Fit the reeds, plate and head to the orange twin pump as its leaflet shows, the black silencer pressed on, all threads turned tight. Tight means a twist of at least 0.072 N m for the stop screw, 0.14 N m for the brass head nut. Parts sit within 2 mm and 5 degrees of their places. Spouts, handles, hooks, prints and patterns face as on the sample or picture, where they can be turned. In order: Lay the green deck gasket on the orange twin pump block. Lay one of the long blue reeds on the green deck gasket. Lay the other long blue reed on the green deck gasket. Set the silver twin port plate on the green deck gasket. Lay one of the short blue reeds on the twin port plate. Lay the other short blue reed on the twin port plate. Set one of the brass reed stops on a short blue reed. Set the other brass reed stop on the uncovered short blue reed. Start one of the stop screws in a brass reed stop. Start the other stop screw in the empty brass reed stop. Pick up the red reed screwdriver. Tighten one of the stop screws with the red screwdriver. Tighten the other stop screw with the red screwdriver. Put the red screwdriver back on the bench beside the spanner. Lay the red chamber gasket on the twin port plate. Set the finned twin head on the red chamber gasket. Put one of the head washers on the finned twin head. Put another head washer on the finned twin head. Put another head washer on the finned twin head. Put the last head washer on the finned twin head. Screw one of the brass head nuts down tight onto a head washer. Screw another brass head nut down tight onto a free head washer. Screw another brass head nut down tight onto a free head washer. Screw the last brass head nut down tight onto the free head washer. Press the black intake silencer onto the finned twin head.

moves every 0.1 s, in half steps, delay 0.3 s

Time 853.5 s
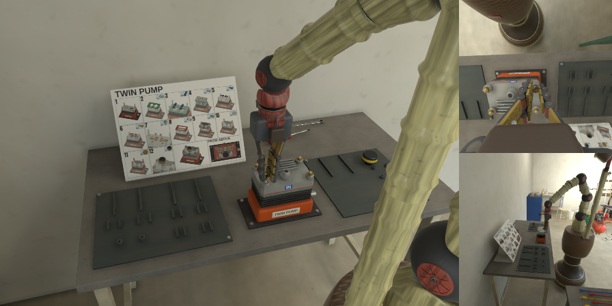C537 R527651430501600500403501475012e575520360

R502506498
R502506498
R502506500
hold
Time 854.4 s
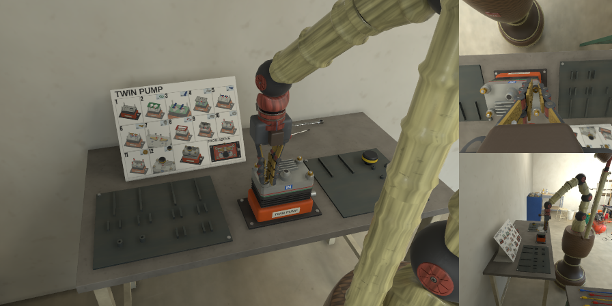C537 R527654430501600500403501475012e574521362

hold
R500496498500548502490
R496496499500596502500
R496498501500614500500
R496498501500614500500
R498498502500614502500
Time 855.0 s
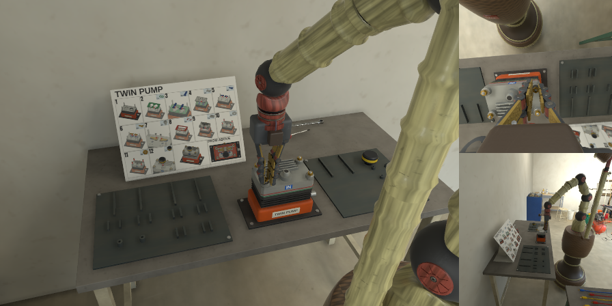C537 R527654430501600500401501489012e574521362

R498498502500616502500
R501498504500616500500
R501498504500616500500
R503498504502616500500
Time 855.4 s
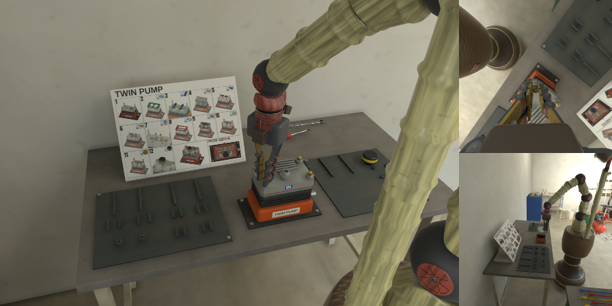C537 R525654431500600499426501567012e574521363

R505498503502614500500
R507498503500614500500
R509498503500616500500
R508498501500616500500
